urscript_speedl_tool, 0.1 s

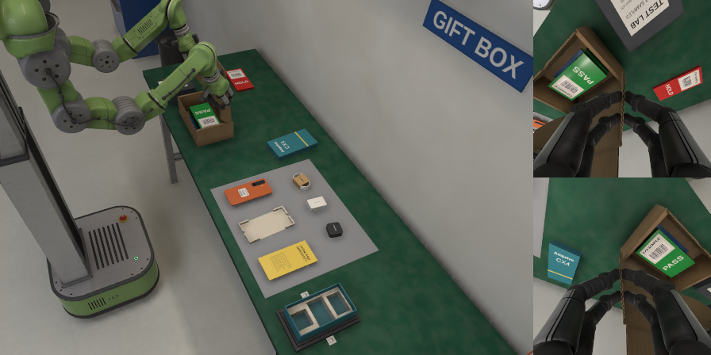R -112 930 1244, 21 93 29, -88 6 46, 0, tips 18 -7 146, 18 6 145, -18 7 146, -18 -6 146. L -228 931 1490, 37 93 -3, 21 -5 98, 0, tips 18 8 146, 18 -6 146, -18 -7 146, -18 7 146. Base. Camera 1133, 4 73 68, 100 -5 0

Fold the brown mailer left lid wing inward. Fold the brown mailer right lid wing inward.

speedl(in_tool([0.025, 0.056, 0.004, 0.39, -0.22, 0.93]), a=5) # right
rq_move(255) # right
set_thumb([0.000, 0.000, 0.000]) # right
set_index([0.000, 0.000, 0.000]) # right
set_middle([0.000, 0.000, 0.000]) # right
set_ring([0.000, 0.000, 0.000]) # right
speedl(in_tool([0.024, -0.056, 0.004, -0.38, -0.24, -0.90]), a=5) # left
rq_move(255) # left
set_thumb([0.000, 0.000, 0.000]) # left
set_index([0.000, 0.000, 0.000]) # left
set_middle([0.000, 0.000, 0.000]) # left
set_ring([0.000, 0.000, 0.000]) # left
set_base([0.000, 0.000, 0.00])
